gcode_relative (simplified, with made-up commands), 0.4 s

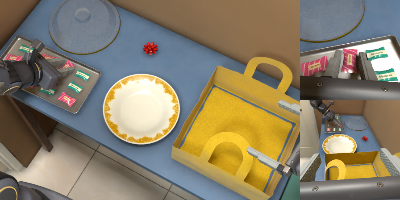R 502 -232 289, 8 93 -37, 99 -1 17, 110. L 458 345 20, 73 -11 -68, -15 -99 0, 31. Camera 98 -222 1124, 34 25 -91, 58 -81 0

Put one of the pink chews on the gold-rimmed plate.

T2 G91 G1 X-0.6 Y0.2 Z0.2 A0.0 B0.0 C0.0 S26.9
